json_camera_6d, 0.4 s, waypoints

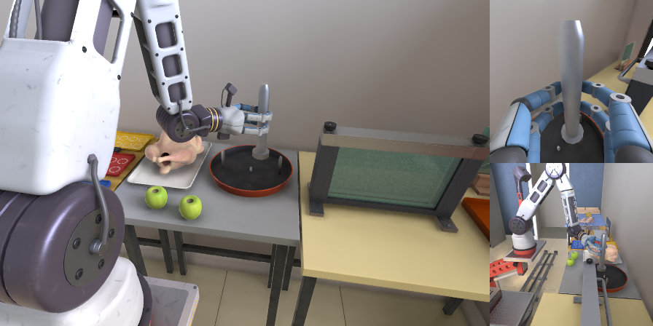R 46 -124 763, 78 -12 61, 59 45 -67, 22, tips 19 -18 145, 18 20 146, -18 19 146, -18 -18 145. Base. Camera 520, 3 -84 -55
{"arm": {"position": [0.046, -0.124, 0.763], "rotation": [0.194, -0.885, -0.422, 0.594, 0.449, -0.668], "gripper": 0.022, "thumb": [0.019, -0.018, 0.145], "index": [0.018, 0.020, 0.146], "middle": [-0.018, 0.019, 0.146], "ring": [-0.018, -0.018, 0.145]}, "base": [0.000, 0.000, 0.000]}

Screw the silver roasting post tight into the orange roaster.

{"arm": {"position": [0.027, -0.114, 0.798], "rotation": [0.209, -0.882, -0.422, 0.597, 0.457, -0.660], "gripper": 0.007, "thumb": [0.018, 0.014, 0.128], "index": [0.018, -0.027, 0.116], "middle": [-0.018, -0.027, 0.116], "ring": [-0.018, 0.026, 0.116]}, "base": [0.000, 0.000, 0.000]}
